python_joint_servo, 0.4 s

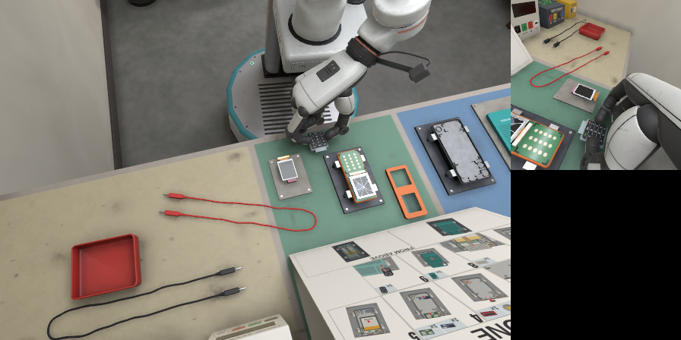R joints -2 -11 134 -66 55 110, 520 -101 16, 33 5 -94, 13 -99 -1, 16, tips 24 39 155, 25 89 157, 9 64 89, -14 61 79, -31 59 72. Torso joints 301. Camera 797 -280 605, -35 5 -94, 11 99 1
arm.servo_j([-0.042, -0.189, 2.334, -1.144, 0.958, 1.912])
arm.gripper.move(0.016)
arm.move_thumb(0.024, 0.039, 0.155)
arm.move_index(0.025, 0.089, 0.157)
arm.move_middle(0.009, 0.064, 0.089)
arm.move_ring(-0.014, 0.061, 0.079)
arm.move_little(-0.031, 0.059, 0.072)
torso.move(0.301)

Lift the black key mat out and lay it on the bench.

arm.servo_j([-0.049, -0.160, 2.345, -1.172, 0.946, 1.965])
arm.gripper.move(0.014)
arm.move_thumb(0.024, 0.040, 0.154)
arm.move_ring(-0.014, 0.062, 0.079)
arm.move_little(-0.030, 0.059, 0.072)
